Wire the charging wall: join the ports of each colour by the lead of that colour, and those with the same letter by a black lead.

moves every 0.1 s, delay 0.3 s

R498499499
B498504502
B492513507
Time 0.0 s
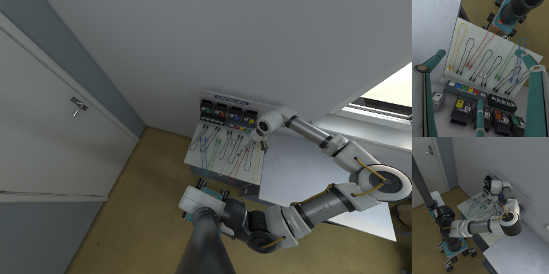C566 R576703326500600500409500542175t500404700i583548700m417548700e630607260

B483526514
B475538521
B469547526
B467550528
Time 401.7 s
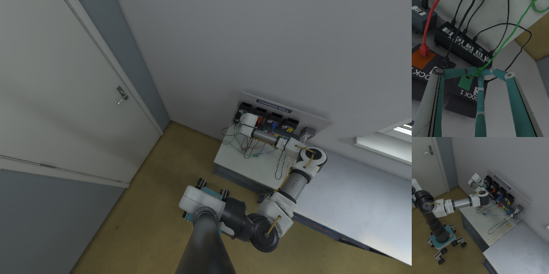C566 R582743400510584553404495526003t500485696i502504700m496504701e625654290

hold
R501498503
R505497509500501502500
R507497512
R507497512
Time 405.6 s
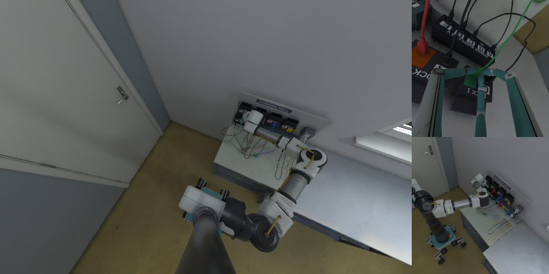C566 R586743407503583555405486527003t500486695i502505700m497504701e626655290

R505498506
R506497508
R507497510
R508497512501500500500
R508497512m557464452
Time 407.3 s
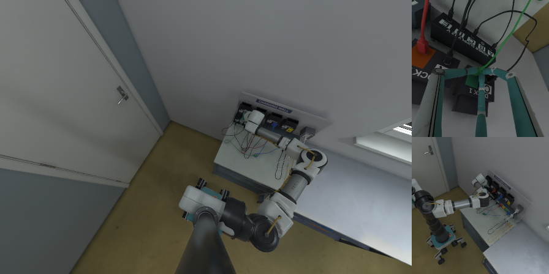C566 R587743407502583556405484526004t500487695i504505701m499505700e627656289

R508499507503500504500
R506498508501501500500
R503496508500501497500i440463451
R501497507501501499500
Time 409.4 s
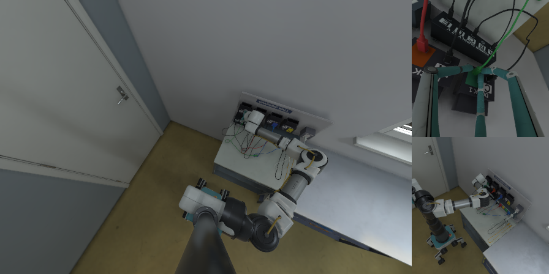C566 R587743407502583556405485527018t500470695i506505700m494505700e627656288

Ri499491498m502493497
Ri498491498m502493497
Rm503493498
hold
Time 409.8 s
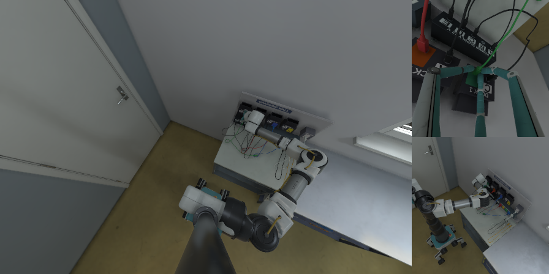C566 R587743407502583556405485526012t500478696i506504699m494504699e627656288

hold
R500490493
R496480486
R492473472499503500500
R489472459498505500500i498503500m499506502
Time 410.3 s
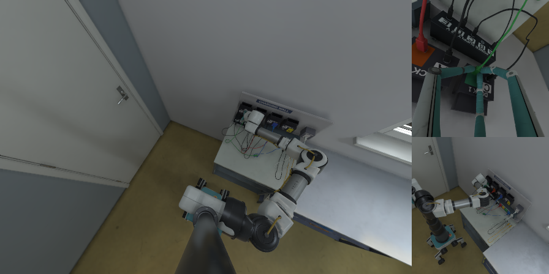C566 R587742407502583556405485526010t500479696i506502699m494502699e627656288

R487478449497510500500t500498502i499507501
R489485444496514500500t500496503e514487482
R493492441496517500500e512490483
R497496441495519500500t500498501e512492484
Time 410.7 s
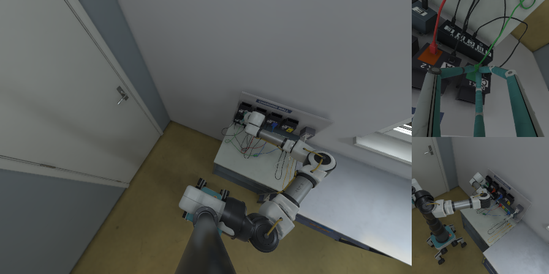C566 R584735398504583555406485530009t500478696i506501699m495500699e630652284

R504503447494520500500t500499501e510497487
R509509454494521501500
R515516460494522501500
R518519463494522501500
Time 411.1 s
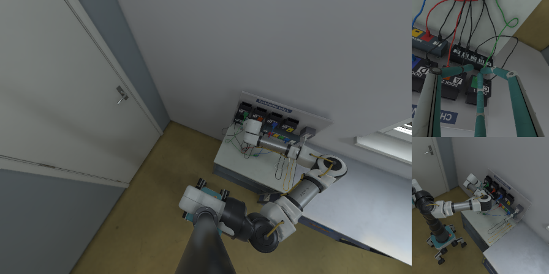C566 R583731375516586549415486552013t500474699i506504700m494503699e635647278

R520519465494522500500
R521520466494522500500
R521520466494522500500e505508493
R521520466494522500500e505507492
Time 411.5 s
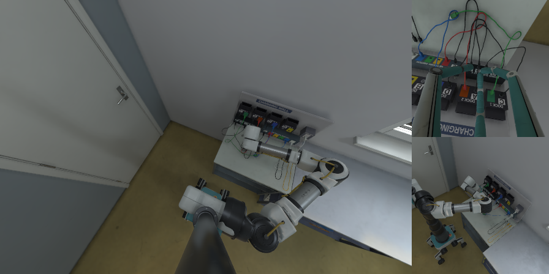C566 R589737363525589539429489570014t500474700i506504700m494503699e636649276

R521520466494522500500e505507492
R522521467494521501500
R524530470495519501500
R525538475496517500500
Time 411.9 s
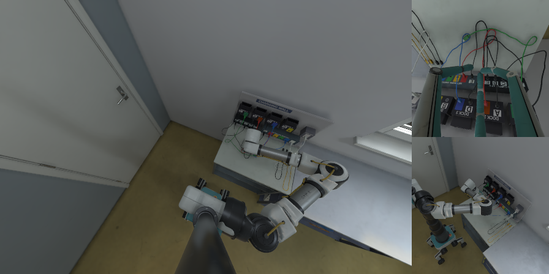C566 R597745351533591525450494586014t500474700i506504700m494503699e638652273

R524547483497511500500
R522551491498506500500e501524495
R519547497
R514539500
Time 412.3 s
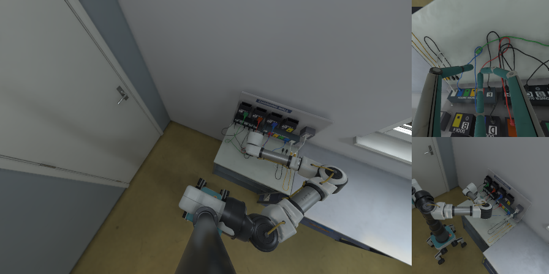C566 R607758339536593511472499596014t500474700i506504700m494503699e640659269

R508523500
R503511499
hold
hold
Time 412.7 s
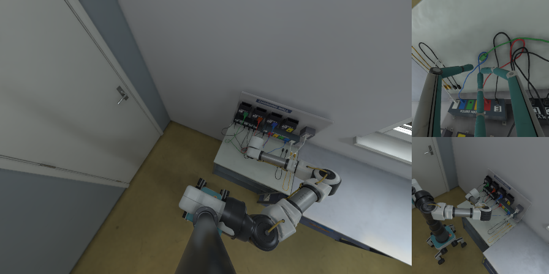C566 R613772339536593509474500597014t500474700i506504700m494503699e640665268

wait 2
R498498500e501513494
Re502526487
Re501538482
Re500540480
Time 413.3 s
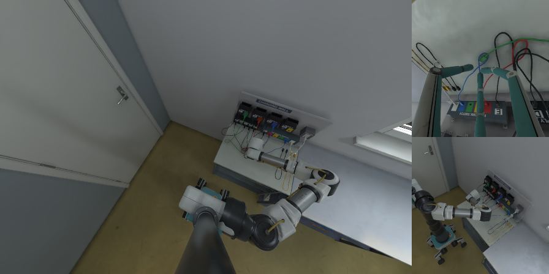C566 R613773339536593510474500596014t500474700i506504700m494503699e640667268

Re498540481
R499499500e496539482
Re493539483
Re491539483
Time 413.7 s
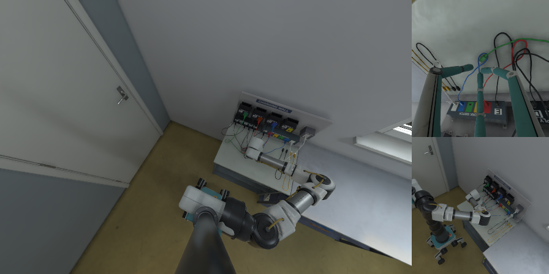C566 R613773339536593510474500596014t500474700i506504700m494503699e640677263

Re489539484
Re487539485
Re485538486
Re483538486
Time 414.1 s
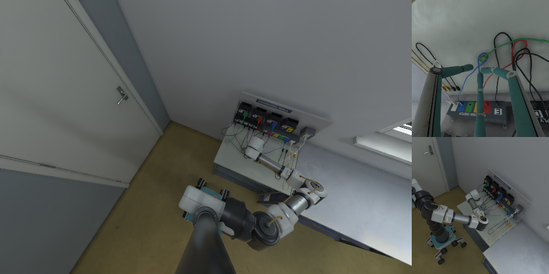C566 R613773339536593510474500596014t500474700i506504700m494503699e638690258

Re484531489
hold
hold
hold
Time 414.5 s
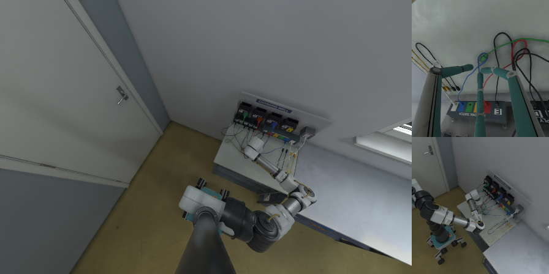C566 R613773339536593510474500596014t500474700i506504700m494503699e633703253

hold
R499500499500501499500
R499506501501503497500
R499514504501505494500
R499523507502508491500
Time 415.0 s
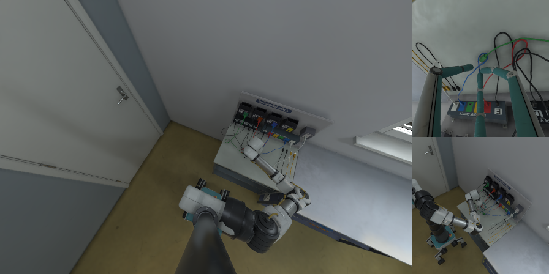C566 R613773339536593510474500596014t500474700i506504700m494503699e631708252

R499528509502510489500
R499526508502509490500
R499519506502507492500
R499510503
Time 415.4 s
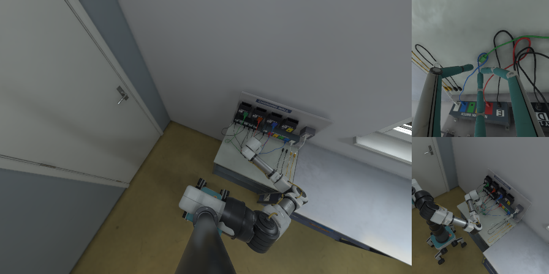C566 R614777340542591509479500598014t500474700i506504700m494503699e628711254

hold
R499500500
hold
hold
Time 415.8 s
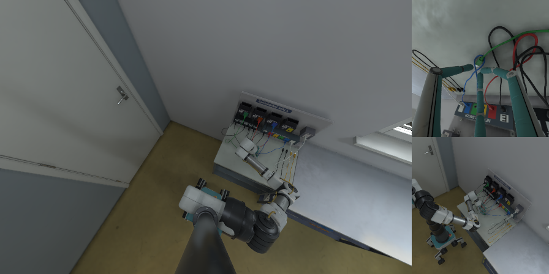C566 R615785342551586506488500599014t500474700i506504700m494503700e622715258

Rt500502500
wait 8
R499504499
R500510499500500501500
R500515499
R500516499500499502500
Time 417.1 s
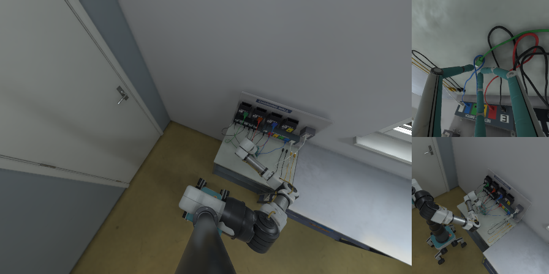C566 R615785342551586506488500599012t500476700i506504700m494503700e622716258

R499515500
R499512499500499502500
R499508499
hold
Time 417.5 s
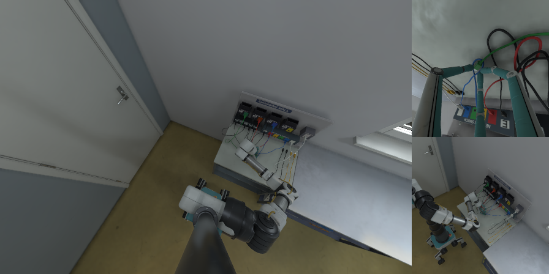C566 R615790342550587506487500599012t500476700i506504700m494503700e621717257

hold
hold
Rt500505500i497497501m505498500
hold
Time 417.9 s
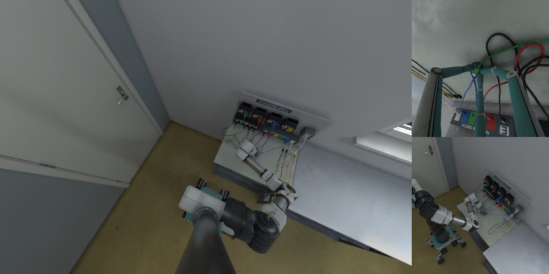C566 R615793342549587507487500599012t500476700i505504699m494503700e621717257

Rt500505500i496497500m506497499
Rt500500499i495496500m508497499
Rt500519493i477486488m525486487
Rt500538484i457474470m545475469
